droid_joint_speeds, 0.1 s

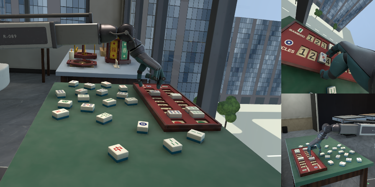R joints -4 96 135 -4 -59 7, 771 55 64, 0 1 -100, 100 -4 0, 57, tips 15 11 122, 24 84 123, 6 83 123, -8 32 78, -18 33 70. Torso joints 499. Base. Camera 698 -911 306, 4 96 -28, 100 -1 9

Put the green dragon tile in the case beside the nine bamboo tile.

[0.00, 0.00, -0.008, 0.01, 0.00, 0.00, 0.38, 0.000, 0.000, 0.000, 0.000, 0.000, 0.000, 0.000, 0.000, 0.000, 0.000, 0.000, 0.000, 0.000, 0.000, 0.000, 0.000, -0.049, -0.030, 0.00]
